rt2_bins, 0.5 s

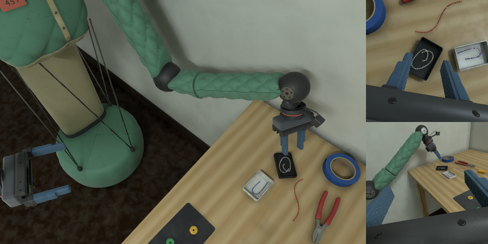R 589 -196 293, 39 92 -9, 92 -38 10, 110. L 910 364 111, 47 -19 -86, -38 -92 0, 45. Camera 972 -150 912, -39 34 -85, 67 74 -1

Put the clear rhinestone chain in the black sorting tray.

0 128 128 128 128 128 128 0 125 129 138 128 128 128 152
